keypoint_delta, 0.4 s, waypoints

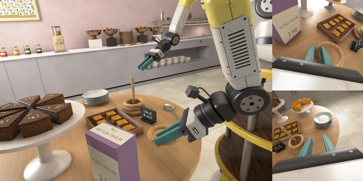R 16 191 997, -77 57 -30, -36 0 93, 36. L 51 310 443, -74 60 29, 36 0 93, 21. Camera 1021, -2 32 95, 100 7 0

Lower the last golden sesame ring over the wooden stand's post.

R500500500500500500500500500 L452379586525499530514499546
